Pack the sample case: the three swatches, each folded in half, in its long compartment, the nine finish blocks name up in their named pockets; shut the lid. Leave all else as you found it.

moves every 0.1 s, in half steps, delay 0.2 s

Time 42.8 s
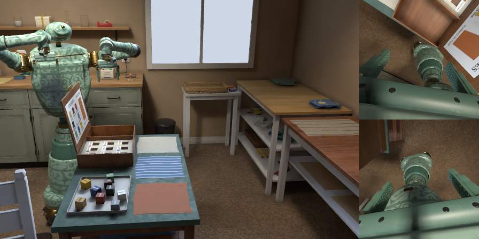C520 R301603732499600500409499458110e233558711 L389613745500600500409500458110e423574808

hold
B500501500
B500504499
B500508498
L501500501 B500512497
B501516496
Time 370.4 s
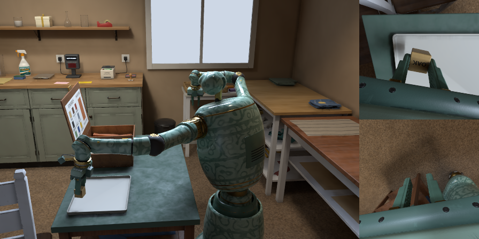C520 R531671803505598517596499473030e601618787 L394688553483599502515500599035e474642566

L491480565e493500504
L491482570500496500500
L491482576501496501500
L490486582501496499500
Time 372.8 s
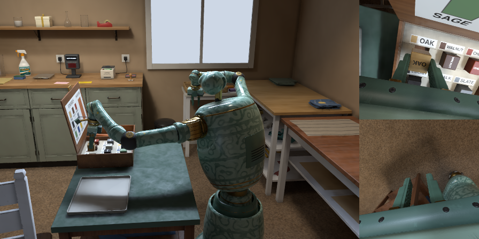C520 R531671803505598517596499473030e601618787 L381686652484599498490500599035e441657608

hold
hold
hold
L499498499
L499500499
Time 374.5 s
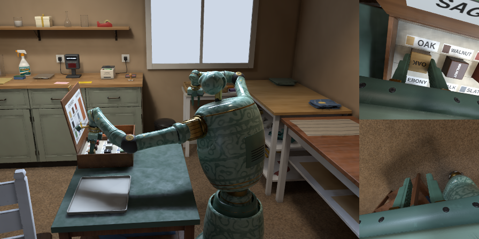C520 R531671803505598517596499473030e601618787 L381694653483599498490500600035e442660607

hold
hold
hold
hold
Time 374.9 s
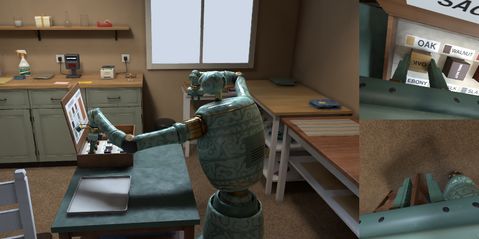C520 R531671803505598517596499473030e601618787 L381695653483599498490500600035e442660607

hold
L500500500500500500510
L500500500500500500509
hold
hold
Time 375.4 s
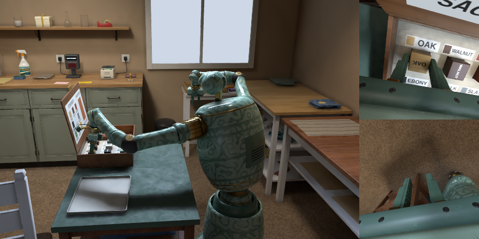C520 R531671803505598517596499473030e601618787 L381695653483599498490500599044e442660607

hold
L501484499
L500464500500500503503
L504444504500500508500
L511428512498500513503
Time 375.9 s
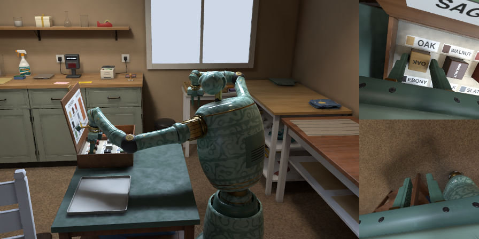C520 R531671803505598517596499473030e601618787 L381691653483598498490500599047e442659607

L517422519499500517500
L520426528499502520504
L518432532497502524500
L514436533497500527504
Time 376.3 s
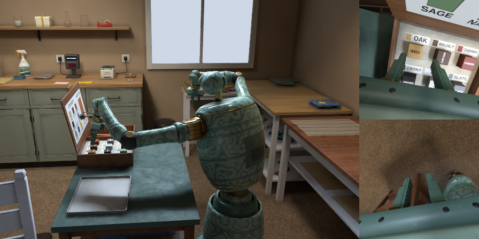C520 R531671803505598517596499473030e601618787 L384675657470595498491499600054e441654607

L510438532497500530500
L508440530497500530504
L507440531497500530500
L504442534496500531504
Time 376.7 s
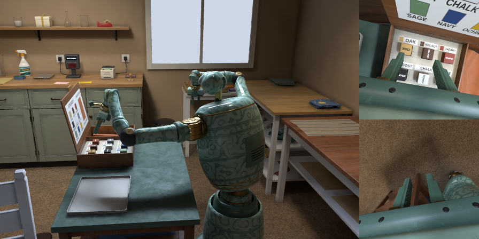C520 R531671803505598517596499473030e601618787 L386662664451587496491500600062e440651610

L502442536496500531500
L498440534497500530503
L493440534497500530500
L488440535498500531503
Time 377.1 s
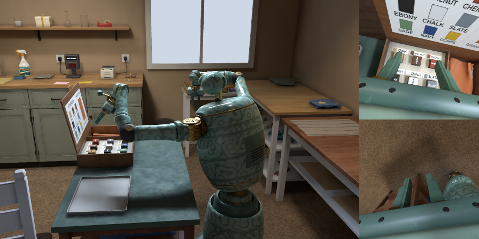C520 R531671803505598517596499473030e601618787 L387651671434575494491500600069e439649614

L485436538497500532500e493502549
L483434537497500532503
L478436536497500532500
L476436533496502531503
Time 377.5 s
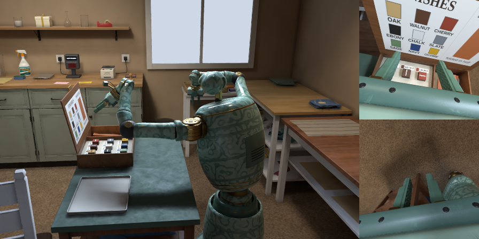C520 R531671803505598517596499473030e601618787 L383635680417555492490500600075e438648626

L473436533496502531500
L472438531497500532500
L463442525499500528500
L454446520499502523500
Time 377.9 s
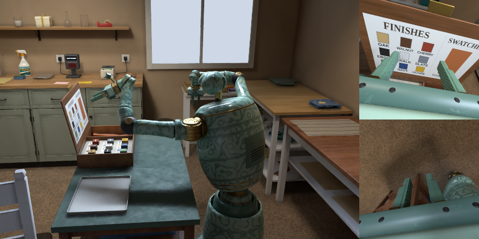C520 R531671803505598517596499473030e601618787 L377622687407535491490500600078e438645634

L447452516498502518500
L440456511498500515500e506468516
L446466506499502514500
L459474502499502511500
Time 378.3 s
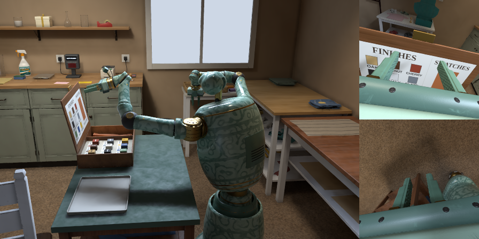C520 R531671803505598517596499473030e601618787 L368612691403523490490500600078e438641638

L474486502
hold
hold
hold
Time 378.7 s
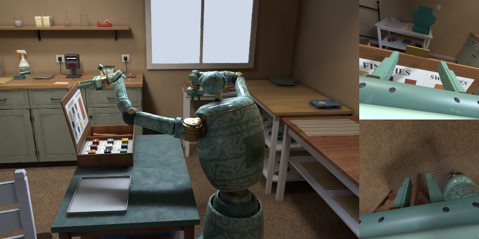C520 R531671803505598517596499473030e601618787 L360608692402517490490500600078e439636641

L500500497
hold
L497500497
L489502497
L476504495
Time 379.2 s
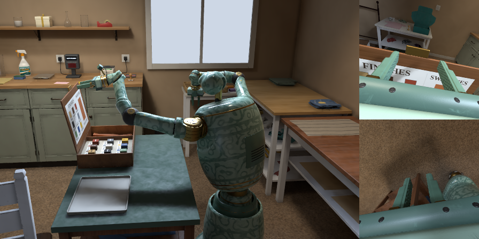C520 R531671803505598517596499473030e601618787 L360608692402517491491500600078e439636641

L464506493
L459506491
L458508492
L459506491
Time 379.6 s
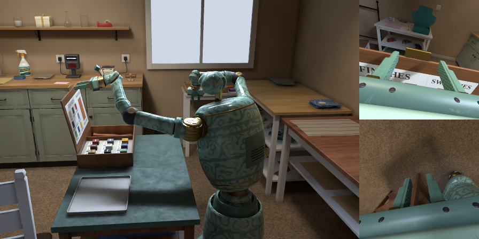C520 R531671803505598517596499473030e601618787 L353609691402517490490500600078e440636642

L469504493
L483502496
L493498498
hold
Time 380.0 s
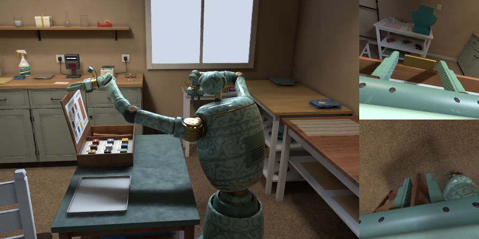C520 R531671803505598517596499473030e601618787 L346611690402517490490500600078e440635645

L501498499
L501500499501500501494
hold
L501498499500500500494
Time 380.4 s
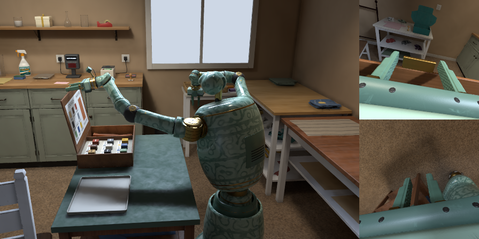C520 R531671803505598517596499473030e601618787 L345611690402517491491500600078e440635645

hold
L501498499500500500494
hold
L501498499500500500494
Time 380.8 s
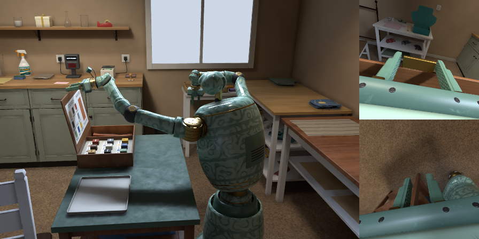C520 R531671803505598517596499473030e601618787 L345611690402517491491500600062e440635645

hold
hold
hold
L509496498501500499494
L517494498500500497500
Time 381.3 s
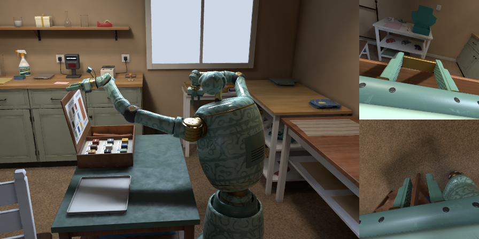C520 R531671803505598517596499473030e601618787 L345611690402517491491500600060e440635645

L524492500500500497500
L530492500500500497500
L537492502499500496500
L542494502499500496500e498500486
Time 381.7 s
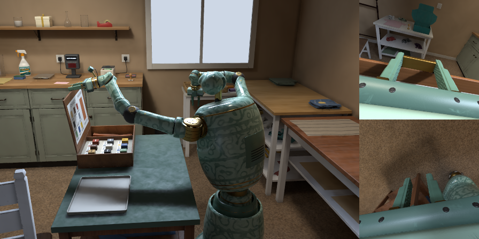C520 R531671803505598517596499473030e601618787 L349610690402519491490499600060e440635644

L548494502499500496500
L550496501499500496500
L554498503500500494500
L556498503499500493500
